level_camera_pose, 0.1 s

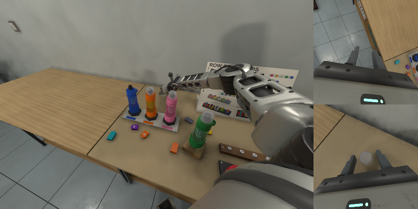R 56 438 664, -32 71 63, 90 0 45, 60. L -515 156 113, -31 87 39, 78 0 62, 39. Base. Head -29 40. Camera 1267, 0 64 77, 100 0 0
R514609416468571563590500545060 L371539278469587539578500562039 B500500500 E500500

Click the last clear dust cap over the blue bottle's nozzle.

R514611416 E501500
